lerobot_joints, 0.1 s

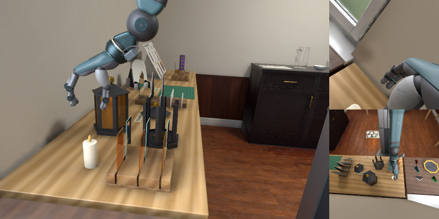R joints 1 80 80 -22 0, 696 3 939, 11 0 -99, 99 -2 11, 59, tips 15 10 124, 21 84 125, 4 84 125. Torso joints 945. Base. Camera 521 564 1123, -4 -94 -33, -100 2 5
{"j1.pos": 1.1, "j2.pos": 79.5, "j3.pos": 79.8, "j4.pos": -22.4, "j5.pos": 0.2, "grip.pos": 61, "thumb_x.pos": 15.4, "thumb_y.pos": 10.0, "thumb_z.pos": 124.3, "index_x.pos": 21.1, "index_y.pos": 84.0, "index_z.pos": 125.4, "middle_x.pos": 4.1, "middle_y.pos": 83.8, "middle_z.pos": 124.9, "t1.pos": 944.5, "forward.pos": 0.0, "left.pos": 0.0, "turn_left.pos": 0.0}

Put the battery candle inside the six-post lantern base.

{"j1.pos": 1.1, "j2.pos": 78.9, "j3.pos": 80.3, "j4.pos": -22.3, "j5.pos": 0.2, "grip.pos": 62, "thumb_x.pos": 15.6, "thumb_y.pos": 9.6, "thumb_z.pos": 124.3, "index_x.pos": 21.1, "index_y.pos": 84.2, "index_z.pos": 125.4, "middle_x.pos": 4.1, "middle_y.pos": 84.0, "middle_z.pos": 124.9, "t1.pos": 919.3, "forward.pos": 0.0, "left.pos": 0.0, "turn_left.pos": 0.0}
